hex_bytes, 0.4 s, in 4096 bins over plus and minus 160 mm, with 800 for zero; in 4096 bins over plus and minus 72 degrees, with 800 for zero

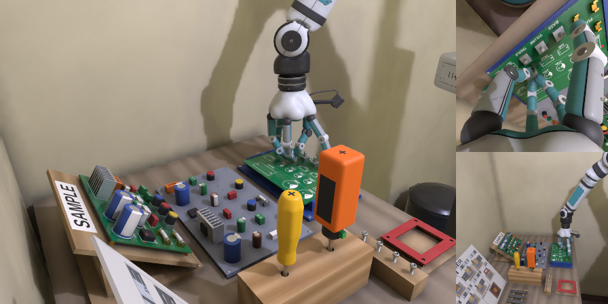R 138 376 728, 4 99 -9, -85 -1 -53, 8, tips 0 -11 146, 89 -29 145, 7 9 146, -7 10 146, -89 -29 145. Base. Camera 420, -1 45 89, 100 3 0

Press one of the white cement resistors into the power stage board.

7FC7FD8357FF804800FFF800800800800800800800800800800800800800800800800800800
